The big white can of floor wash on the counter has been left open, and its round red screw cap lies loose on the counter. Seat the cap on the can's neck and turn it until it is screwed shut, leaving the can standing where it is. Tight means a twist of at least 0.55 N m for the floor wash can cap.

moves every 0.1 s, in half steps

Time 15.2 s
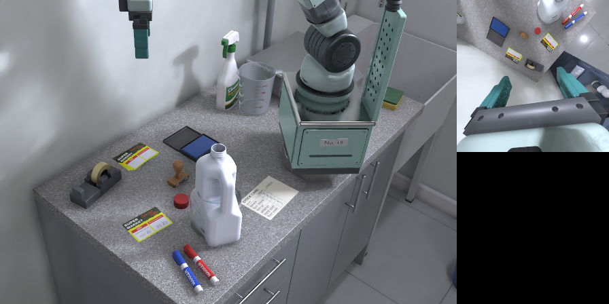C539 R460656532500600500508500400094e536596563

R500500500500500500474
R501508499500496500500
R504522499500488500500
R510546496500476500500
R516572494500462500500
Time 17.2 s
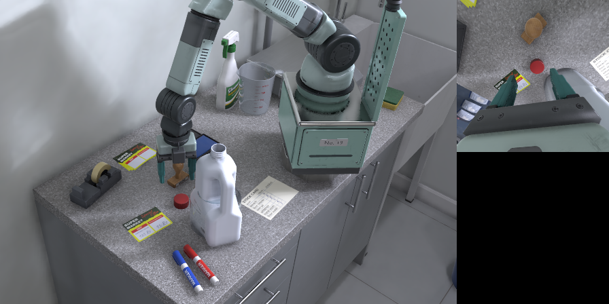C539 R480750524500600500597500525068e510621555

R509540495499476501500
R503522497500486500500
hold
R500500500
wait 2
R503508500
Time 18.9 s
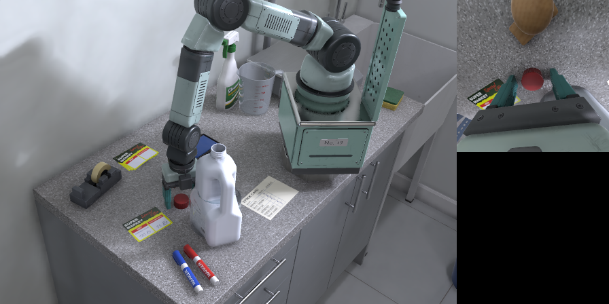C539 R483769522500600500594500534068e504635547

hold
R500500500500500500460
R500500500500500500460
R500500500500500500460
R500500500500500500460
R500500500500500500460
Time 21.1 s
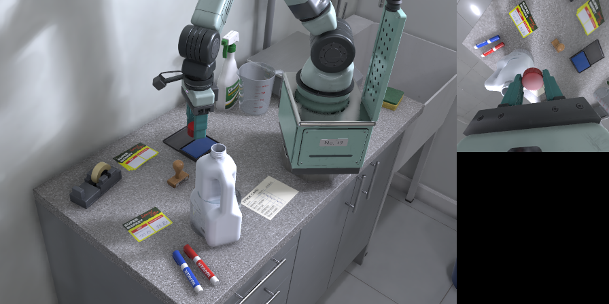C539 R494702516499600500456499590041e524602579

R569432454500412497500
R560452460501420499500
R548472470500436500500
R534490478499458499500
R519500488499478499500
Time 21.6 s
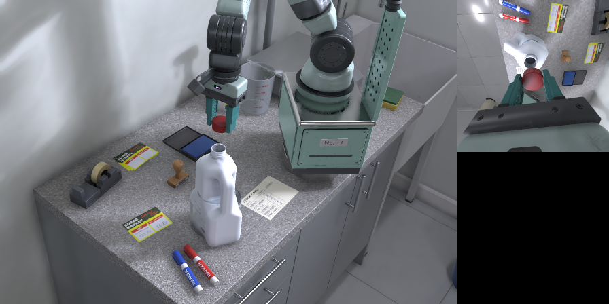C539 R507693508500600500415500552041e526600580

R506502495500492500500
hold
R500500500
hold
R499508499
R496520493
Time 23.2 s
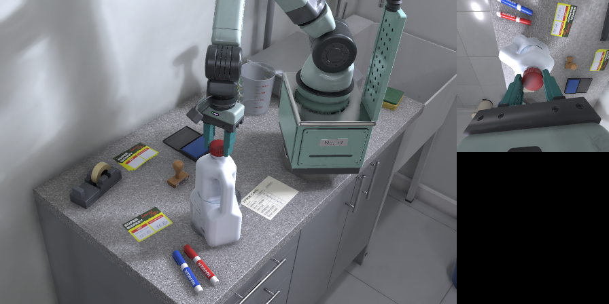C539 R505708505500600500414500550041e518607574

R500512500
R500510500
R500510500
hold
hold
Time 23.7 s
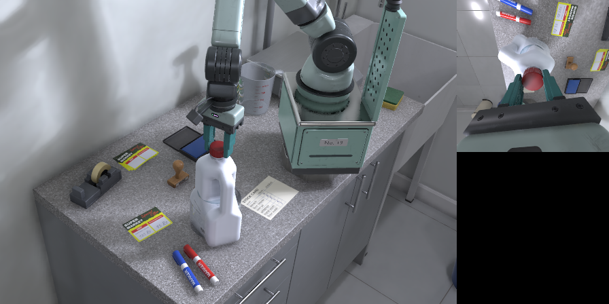C539 R505709505500600500414500550041e518607573

R500512500500520500500
R500512500500544500500
R500512500500570500500
R500514500500590500500
R500514500500608500500
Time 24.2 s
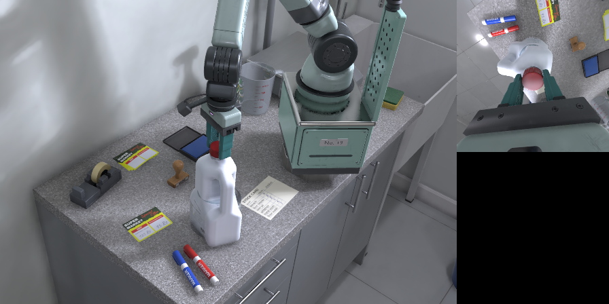C539 R505709505500600500454500589041e522604570

R500514500499618501500
R500516500499622501500
R500516503500622500500
R500516503500624500500
R500516503500626500500
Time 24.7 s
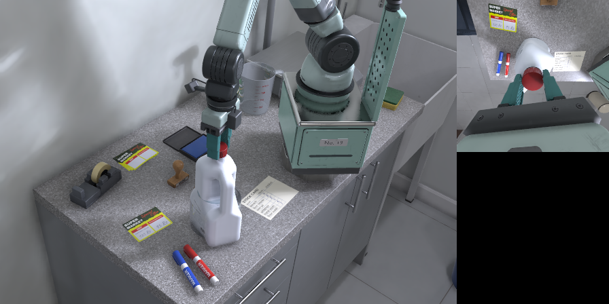C539 R505709505500600500558500582041e531599564

R500518503500626500500
R500518503500624500500
R500518503500622500500
R500518503500624500500
R500520503500624500500
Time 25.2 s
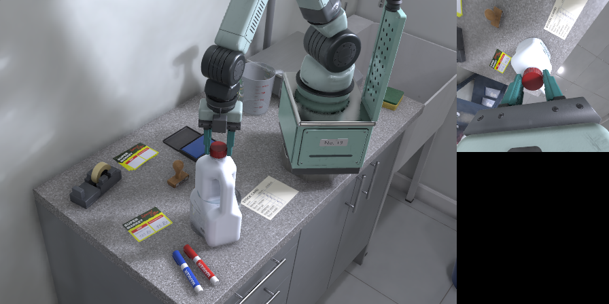C539 R505709505500600500599500484041e538596557

R500520503500624500500
R500520503500626500500
R501520501500622500500
R501522501500624500500
R501522501500626500500
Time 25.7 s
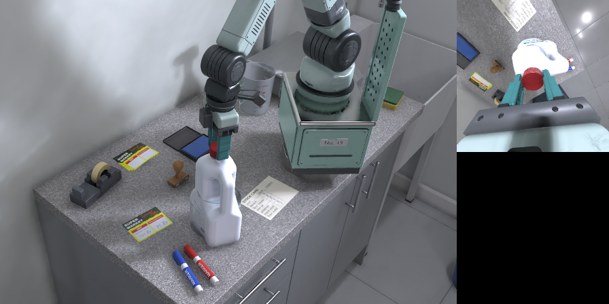C539 R505709505500600500528500404041e544595551

R501522501500624500500
R501522501500624500500
R501524501500626500500
R501524501500622500500
R501524501500622500500
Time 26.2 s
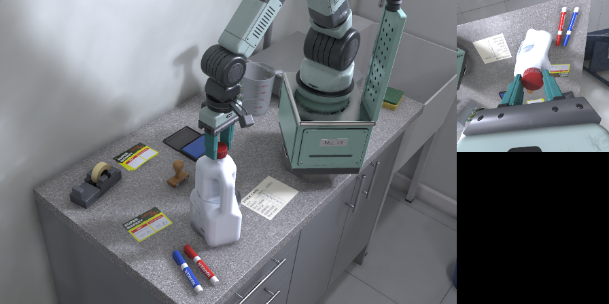C539 R505709505500600500427500432041e550595546

R501524501500624500500
R501524501500626500500
R501526501500624500500
R501526501500626500500
R501524501500616500500
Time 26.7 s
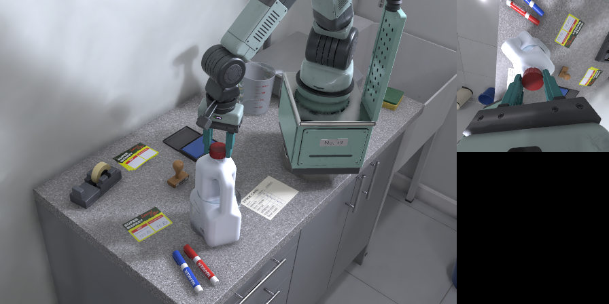C539 R505710505500600500406500534041e556597540

R501524501500578500500
R504522502501534499500
hold
hold
R504512502
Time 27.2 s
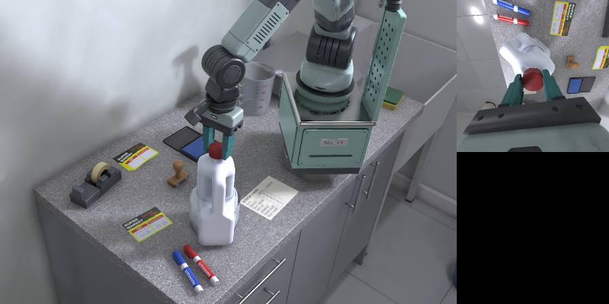C539 R505710505499600500416499555041e557597538

R503504500
R503502500
hold
hold
R503500500500502497523
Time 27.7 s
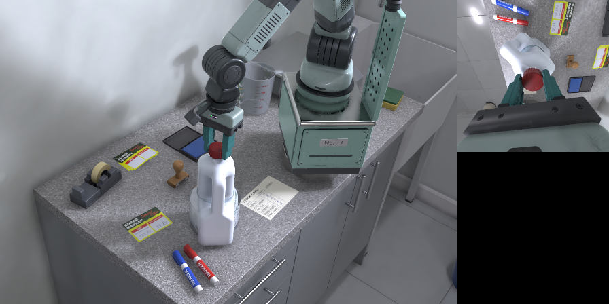C539 R505710505499600500417499556041e558597537

R503498500
R503494500
R500486500499500499500
R500470500
R500452500
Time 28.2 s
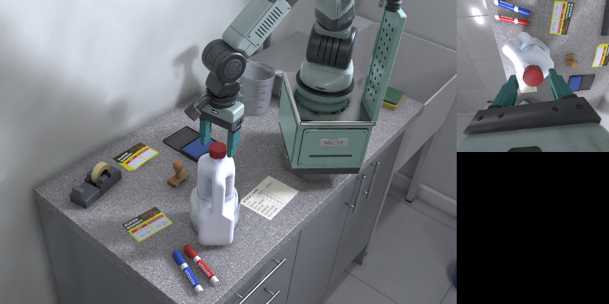C539 R505705505500600500417500556064e559596539

R500436500
R500428500
R500434500
R500448500e504486531
R500470500
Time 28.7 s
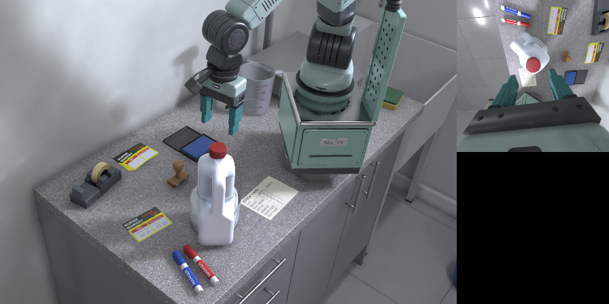C539 R505689505500600500417500556064e562591548

R500490500
hold
hold
hold
hold
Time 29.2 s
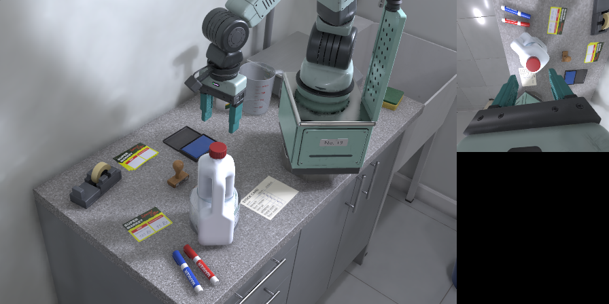C539 R505689505500600500417500556064e562591549

hold
hold
hold
hold
hold
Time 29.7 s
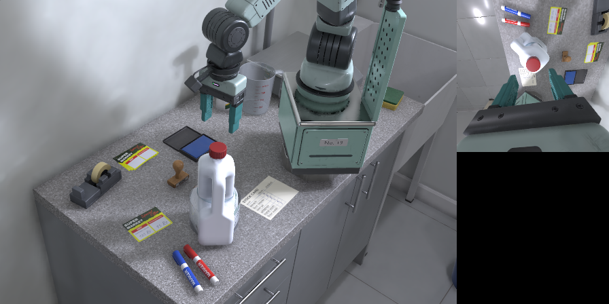C539 R505689505500600500417500556064e562591549

done
